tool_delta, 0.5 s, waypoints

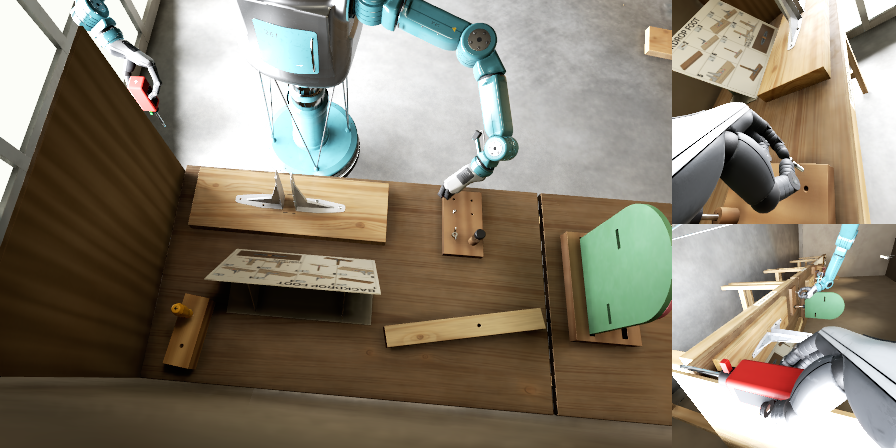R -526 1032 749, -5 72 -69, 100 -1 -8, 36, tips 15 20 124, 21 70 125, 4 71 125. L 355 1228 534, 3 100 0, 85 -3 53, 0, tips 17 -36 106, 19 -54 109, 6 -44 65. Base. Camera 1294, 1 94 33, 100 -1 0

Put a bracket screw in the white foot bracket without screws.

R500500499500500500485t502533490i499478493m501490496 L590419487494491479500t501493497i501507496m500499498 B500500500
